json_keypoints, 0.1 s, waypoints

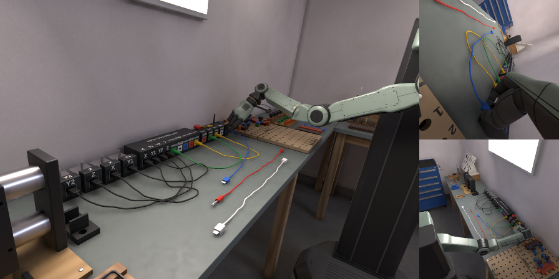R 54 -760 44, 5 -49 -87, 100 10 1, 3, tips 21 42 148, 21 75 150, 9 54 75, -13 52 67. Base. Camera 1221 -161 425, -80 -50 -33, -56 83 9
{"arm": {"points": [48.1, -700.3, 147.8, 42.9, -760.6, 43.5, 66.1, -758.4, 43.6], "thumb": [21.0, 42.1, 148.4], "index": [21.0, 74.7, 150.4], "middle": [8.5, 54.2, 75.5], "ring": [-13.5, 51.5, 67.5]}, "base": [0.0, 0.0, 0.000]}

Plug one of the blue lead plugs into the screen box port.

{"arm": {"points": [47.7, -702.8, 146.7, 43.7, -763.2, 42.6, 63.6, -761.3, 42.7], "thumb": [22.4, 61.2, 141.8], "index": [24.4, 52.6, 142.8], "middle": [8.5, 53.5, 75.8], "ring": [-13.5, 50.7, 67.9]}, "base": [-0.6, 0.0, 0.000]}
